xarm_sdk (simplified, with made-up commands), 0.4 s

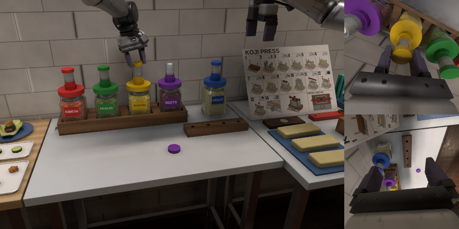R 160 -60 350, -1 1 -100, -98 17 1, 94. L 386 319 249, -2 -17 -99, 9 98 -17, 42. Base. Camera -560 677 515, 79 -43 -44, -47 -88 0
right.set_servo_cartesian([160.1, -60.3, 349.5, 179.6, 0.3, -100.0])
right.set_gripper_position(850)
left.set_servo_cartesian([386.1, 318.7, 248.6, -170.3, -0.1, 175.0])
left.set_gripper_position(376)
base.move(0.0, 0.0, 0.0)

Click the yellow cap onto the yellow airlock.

right.set_servo_cartesian([160.1, -60.5, 349.5, 179.7, 0.3, -100.0])
left.set_servo_cartesian([386.2, 314.2, 245.3, -179.8, 0.1, 174.9])
left.set_gripper_position(295)
base.move(0.0, -0.1, 0.0)
